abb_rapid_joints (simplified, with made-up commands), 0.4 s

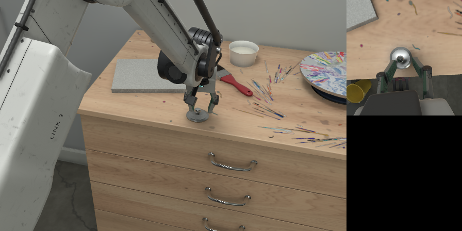R joints 11 49 135 5 72 -17, 822 -138 42, 32 2 -95, 9 -100 1, 42. Torso joints 365. Camera -126 -294 711, 78 20 -59, 25 -97 1
MoveAbsJ [11.3,49.1,135.4,4.9,72.2,-17.1], v10, fine, tool0;
g_MoveTo 41.8;
Set_torso [364.7];

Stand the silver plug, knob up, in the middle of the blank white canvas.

MoveAbsJ [11.7,51.5,136.0,5.5,72.4,-17.5], v40, fine, tool0;
g_MoveTo 41.1;
